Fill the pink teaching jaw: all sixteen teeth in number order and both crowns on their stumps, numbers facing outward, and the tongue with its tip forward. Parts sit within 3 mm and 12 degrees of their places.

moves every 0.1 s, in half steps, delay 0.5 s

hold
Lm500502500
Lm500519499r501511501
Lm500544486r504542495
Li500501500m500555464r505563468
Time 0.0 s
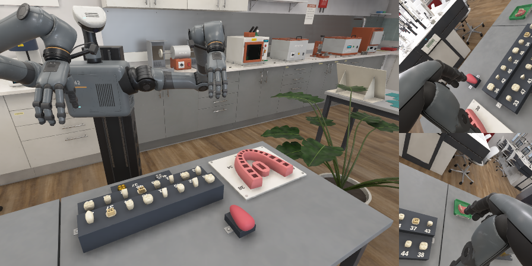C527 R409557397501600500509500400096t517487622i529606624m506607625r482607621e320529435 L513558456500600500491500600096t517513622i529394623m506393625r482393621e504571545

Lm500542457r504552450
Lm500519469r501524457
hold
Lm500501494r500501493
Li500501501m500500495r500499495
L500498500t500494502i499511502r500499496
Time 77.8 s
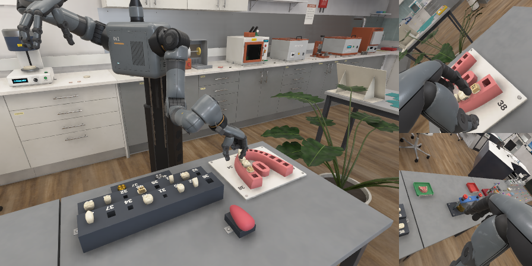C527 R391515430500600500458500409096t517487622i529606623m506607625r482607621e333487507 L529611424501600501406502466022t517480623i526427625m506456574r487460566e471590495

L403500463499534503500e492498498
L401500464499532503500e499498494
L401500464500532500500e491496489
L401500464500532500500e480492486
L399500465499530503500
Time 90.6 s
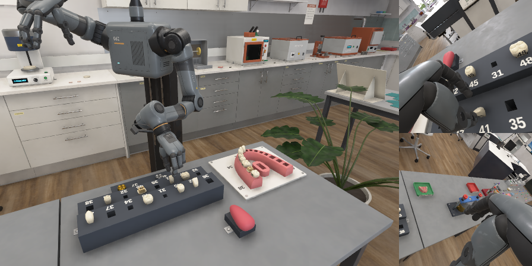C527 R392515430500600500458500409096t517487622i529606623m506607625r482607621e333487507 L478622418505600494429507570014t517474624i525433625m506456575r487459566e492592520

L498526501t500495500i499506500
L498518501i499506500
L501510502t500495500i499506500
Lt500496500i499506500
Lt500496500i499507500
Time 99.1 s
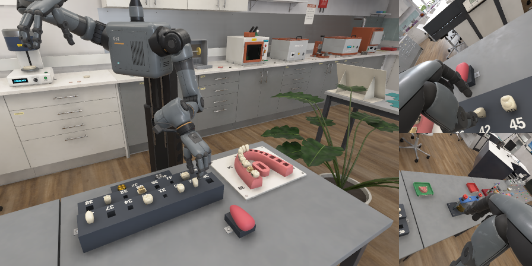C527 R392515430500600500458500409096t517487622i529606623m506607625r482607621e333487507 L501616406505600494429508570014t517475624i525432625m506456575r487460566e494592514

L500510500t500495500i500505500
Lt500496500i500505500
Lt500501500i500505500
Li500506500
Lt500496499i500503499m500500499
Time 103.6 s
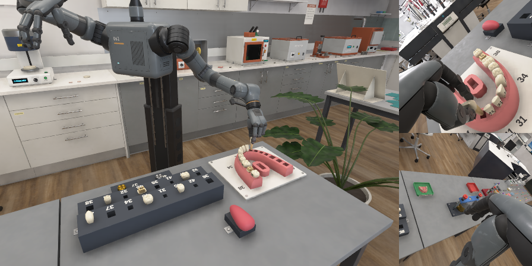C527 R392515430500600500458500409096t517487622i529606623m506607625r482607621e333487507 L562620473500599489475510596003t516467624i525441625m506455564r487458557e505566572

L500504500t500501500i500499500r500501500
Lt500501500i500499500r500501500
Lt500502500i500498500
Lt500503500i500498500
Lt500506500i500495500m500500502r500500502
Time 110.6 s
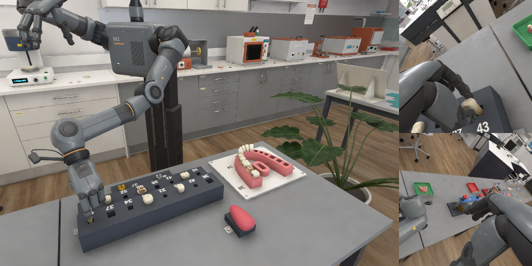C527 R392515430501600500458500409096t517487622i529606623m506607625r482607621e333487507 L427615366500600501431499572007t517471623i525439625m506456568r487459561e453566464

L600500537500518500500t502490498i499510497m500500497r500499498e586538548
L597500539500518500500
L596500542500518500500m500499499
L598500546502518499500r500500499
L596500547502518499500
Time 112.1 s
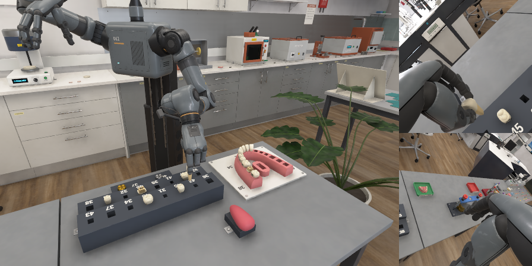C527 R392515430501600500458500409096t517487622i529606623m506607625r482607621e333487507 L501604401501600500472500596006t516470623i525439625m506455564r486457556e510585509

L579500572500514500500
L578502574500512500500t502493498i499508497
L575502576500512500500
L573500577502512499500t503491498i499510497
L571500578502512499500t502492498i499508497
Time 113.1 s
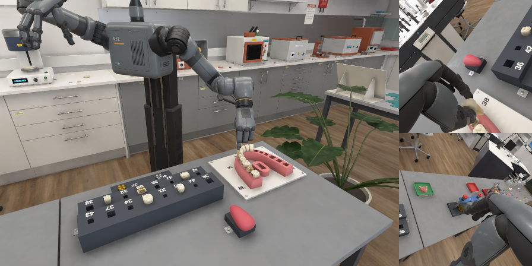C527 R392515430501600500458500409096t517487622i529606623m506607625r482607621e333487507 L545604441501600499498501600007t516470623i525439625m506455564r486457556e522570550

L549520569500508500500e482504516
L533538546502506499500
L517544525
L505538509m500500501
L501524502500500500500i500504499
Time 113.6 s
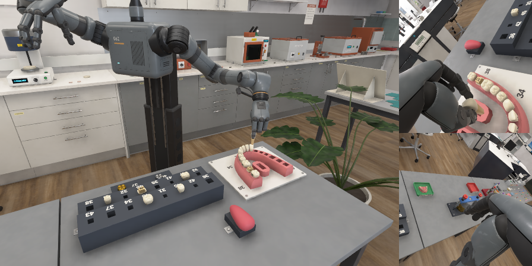C527 R392515431501600500458500409096t517487622i529606623m506607625r482607621e333487507 L563605464500600498508502600007t517471623i525439625m506456566r487458559e519564563

L500510500
hold
hold
hold
L500512500498500501500
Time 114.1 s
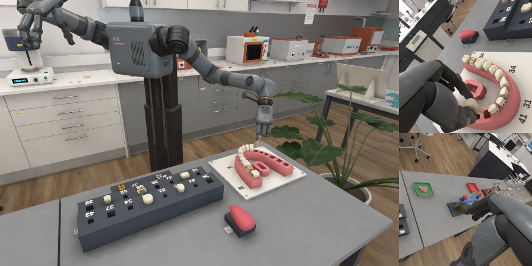C527 R392515430500600500458500409096t517487622i529606623m506607625r482607621e333487507 L568614471501600499511501599007t517471623i525439625m506456567r487458559e516566564

L500524500497502502500
L500530500
L500532500497500499500
L500532500
L500530500
L500526500
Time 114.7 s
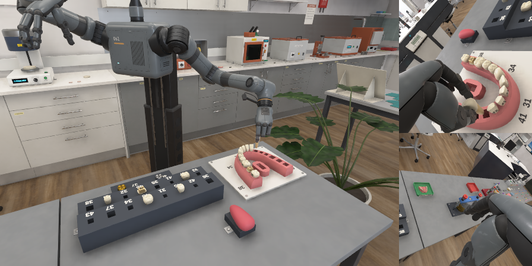C527 R392515430500600500458500409096t517487622i529606623m506607625r482607621e333487507 L568617471500600498511502599007t517471623i525439625m506456568r487458559e516567563

L499518498t501496499i500504499
L500510500t500499500i500501500
L500504500t500501500i500499500
Lt500502500i500499500
Lt500502500i500498500
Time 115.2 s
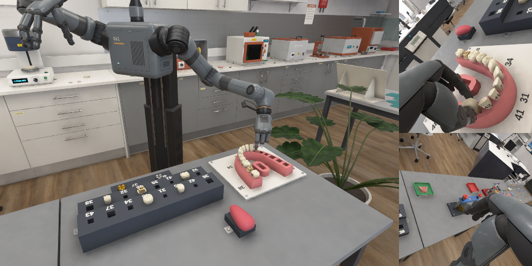C527 R392515430500600500458500409096t517487622i529606623m506607625r482607621e333487507 L568625471500600496511504599007t517471623i525439625m506456568r487458559e514569561

Lt500502500i500497500
Lt500505500i500494500m500500501r500500501
L500498500t500504500m500500504r500501504
L500482500i500496500m500500505r500501505
L500462500m500500505r500501505
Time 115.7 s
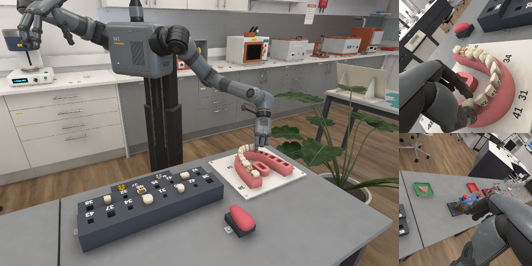C527 R392515430501600500458500409096t517487622i529606623m506607625r482607621e333487507 L568627471500600496511504599010t517473623i525437625m506456568r487458559e514570561

L496442493
L489432481500498500500m500500502r500500502
L469446453501494502500
L453468426501490502500i500499500r500500501
L442486413502490499500
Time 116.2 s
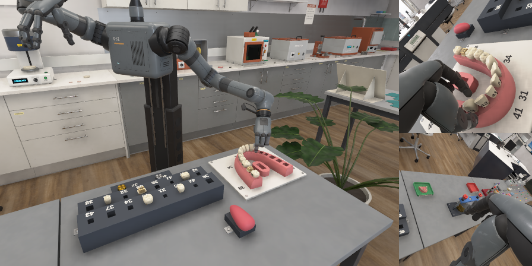C527 R392515430500600500458500409096t517487622i529606623m506607625r482607621e333487507 L568625470500600496511504599017t517477623i526431625m506456572r487459564e515569562

L439494411502488499500
L434498414500488500500e492538449
L431498418499488498500
L429500422500486500500
L428498424500486500500
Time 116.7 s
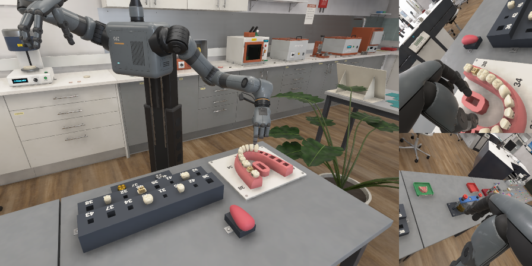C527 R392515431500600500458500409096t517487622i529606623m506607625r482607621e333487507 L560612458500600497506503600018t517477623i526430625m506456574r487459566e518569558

L425498426500486500500
L421500428500486500500
L419500432499486498500
L415498437499484498500
L412500441500484500500
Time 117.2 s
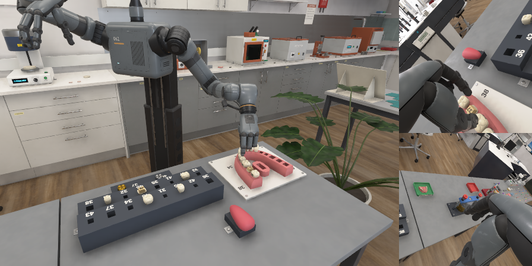C527 R392515431500600500458500409096t517487622i529606623m506607625r482607621e333487507 L542611435500600498493502600018t517477623i526430625m506456574r487459567e515579542

L409500443500484500500
L408498446500484500500
L407498451500484500500
L404500458500482500500
L402500462502482499500
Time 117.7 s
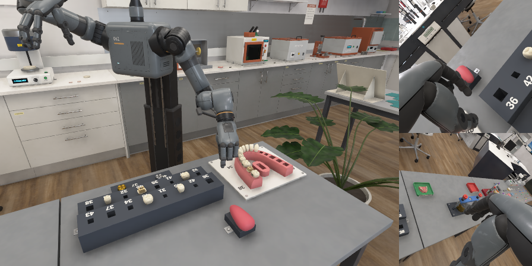C527 R392515430500600500458500409096t517487622i529606623m506607625r482607621e333487507 L519611416501600498479502598018t517477623i526430625m506456574r487459567e506588525

L401498464502482499500
L399498468501482502500e457498449
L397500474501482502500e467492450
L398500478500482500500e461492451
L397500481500482500500e463488450
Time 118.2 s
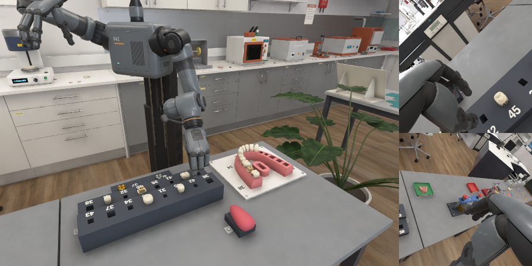C527 R392515430500600500458500409096t517487622i529606623m506607625r482607621e333487507 L493611402501600499463501593018t517477623i526430625m506456575r487459567e492592508

L396500486501480502500e460484450
L395500489501480502500e459480448
L394502492500482500500e461476447
L399506496500482500500e458474451
L406516499501484502500e460474457
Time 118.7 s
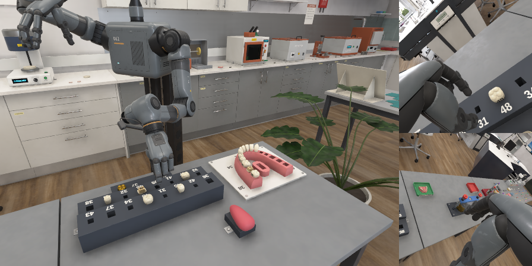C527 R392515430500600500458500409096t517487622i529606623m506607625r482607621e333487507 L465611394501600500447501585018t517477623i526430625m506456575r487459567e480590494

L433534501501488502500e470482474
L465546500e488492488
L487544501501498502500e505496492
L498532501e510498497
L501518502
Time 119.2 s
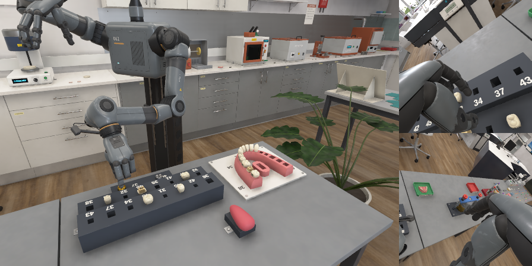C527 R392515430500600500458500409096t517487622i529606623m506607625r482607621e333487507 L436612391501600500432500574018t517477623i526430625m506456575r487459567e469583480

hold
hold
L500498500
hold
hold
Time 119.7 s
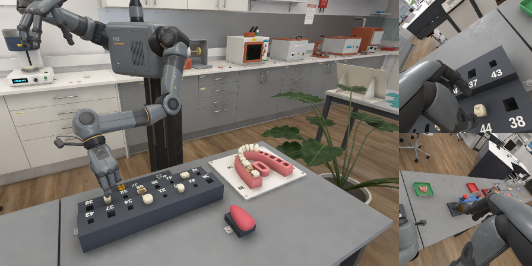C527 R392515430500600500458500409096t517487622i529606623m506607625r482607621e333487507 L429623391501600501429500570018t517477623i526430625m506456575r487459567e468582478

L502510499
L502522499
L500528500
L498528501t500497500i500503500
L498522501t500495500i499505500
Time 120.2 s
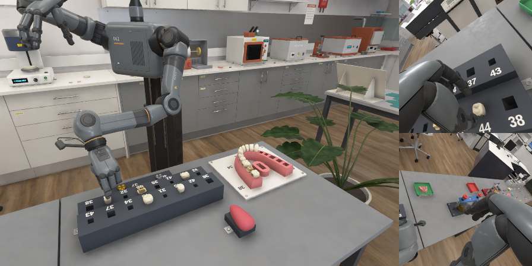C527 R392515430501600500458500409096t517487622i529606623m506607625r482607621e333487507 L429623391501600501429500571018t517477623i526430625m506456575r487459567e468582478

L500516500i499505500
L500508500t500496500i499506500
Lt500496500i499506500
Li499506500
Lt501500500i500502500
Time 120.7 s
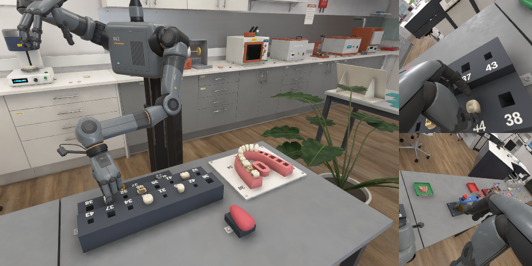C527 R392515430501600500458500409096t517487622i529606623m506607625r482607621e333487507 L429630391501600501429500571014t517475623i525432625m506456575r487459567e467582479

Lt501496499i500505498
Lt501492498i499508497m500500497r500500497
L500498500t501489497i499510496
L500482500m500500497r500500497
L500462500t502489498i499510497m500500497r500500497
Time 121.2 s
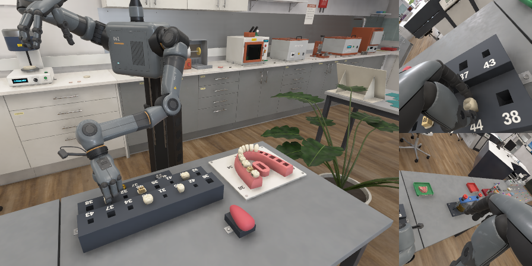C527 R392515430500600500458500409096t517487622i529606623m506607625r482607621e333487507 L429631391501600501429500571008t516472624i525438626m506456575r487459567e467582479

L501440502m500500497r500500497
L505424501m500500497r500500497
L523416500500504500500
L547418500500510500500t502490497i499511496m500500497r500499497e544498495
L574440502500516500500e566504504
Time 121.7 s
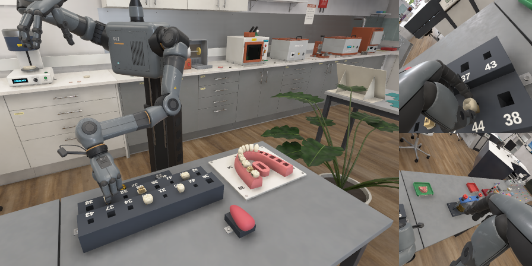C527 R392515430501600500458500409096t517487622i529606623m506607625r482607621e333487507 L429627391501600501429500571007t516471623i525439625m506456571r487459563e468582479

L594466504500520500500e580508519
L603486508502522499500t503490497m500500497r500499498
L604496509502524499500
L603500512500522500500
L601500516500522500500
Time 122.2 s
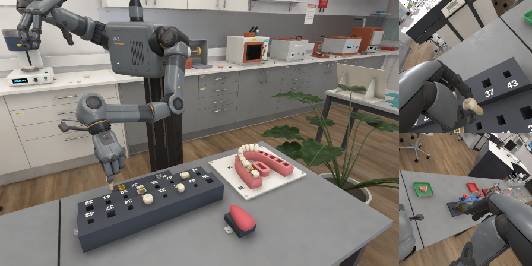C527 R391515430501600500458500409096t517487622i529606623m506607625r482607621e333487507 L439606391500600501435500576006t516470623i525439625m506456566r487459558e477582478

L601500520500522500500
L601500523500522500500
L601500527500522500500e574484560
L600502530500520500500e569480563
L598502534500520500500
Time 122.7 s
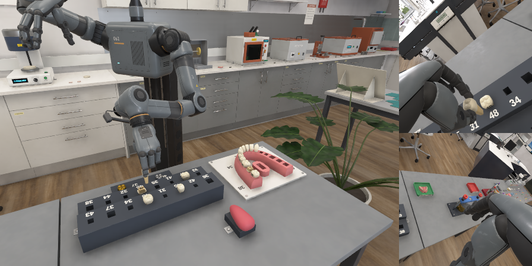C527 R392515430501600500458500409096t517487622i529606623m506607625r482607621e333487507 L467604394501600501453500588007t516471623i525440625m506456563r486458557e499583490

L596500538500522500500
L595500541500520500500
L593500544500520500500
L591500550502520499500
L591500553500520500500
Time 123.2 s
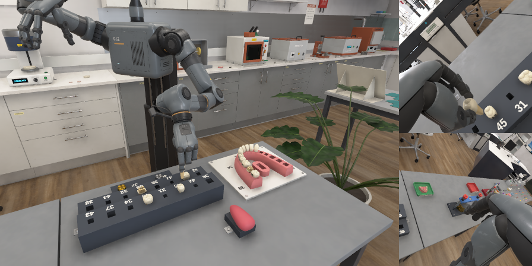C527 R392515430501600500458500409096t517487622i529606623m506607625r482607621e333487507 L495604402501600501472500596007t516471623i525440625m506456563r486458557e518579508

L590500555500518500500
L586500560500518500500
L582500562500518500500
L582502565502516499500
L578502567502516499500
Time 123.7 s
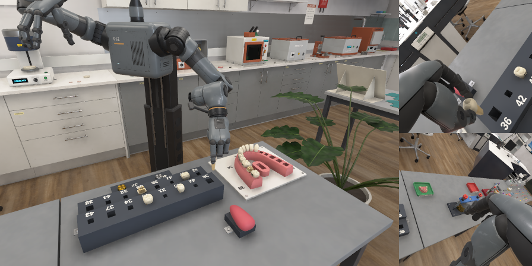C527 R392515430501600500458500409096t517487622i529606623m506607625r482607621e333487507 L521604415501600500492500600007t516471623i525440625m506456563r486458557e529571527

L576500571500516500500
L573500573500516500500
L572500576500516500500e483496538
L568500578500516500500e477510531
L565502580502514499500e475516525
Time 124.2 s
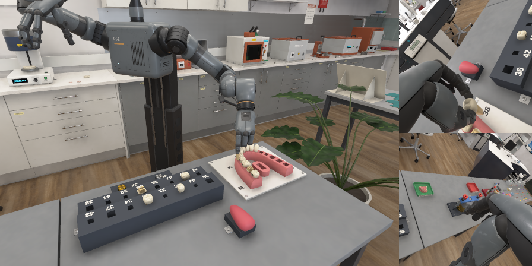C527 R392515430501600500458500409096t517487622i529606623m506607625r482607621e333487507 L544604433501600500509499600007t516471623i525440625m506456563r486458557e533560545

L561506580502514499500e480510521
L555514574501514502500
L540528555
L523540533502504499500
L509540515
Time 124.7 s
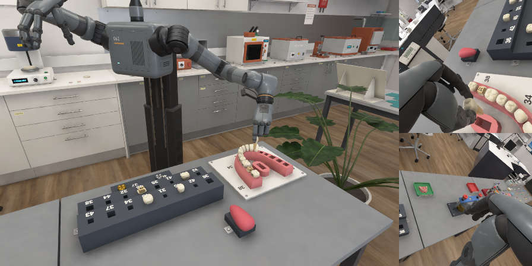C527 R392515430501600500458500409096t517487622i529606623m506607625r482607621e333487507 L563604454502600500523500597007t516471623i525440625m506456563r486458557e529559555

L502530503
L499516498
hold
hold
hold
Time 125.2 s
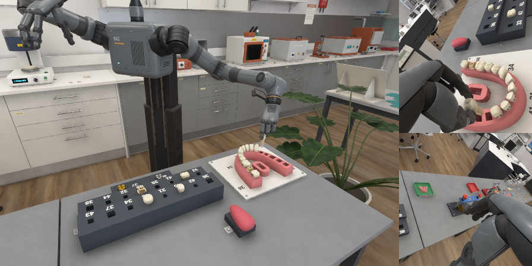C527 R392515431500600500458500409096t517487622i529606623m506607625r482607621e333487507 L572612468501600500530499595007t516471623i525440625m506456563r486458557e526560558

hold
L502510499499502503500
L501520497500502507500
L501528497
L502534499
L500534500
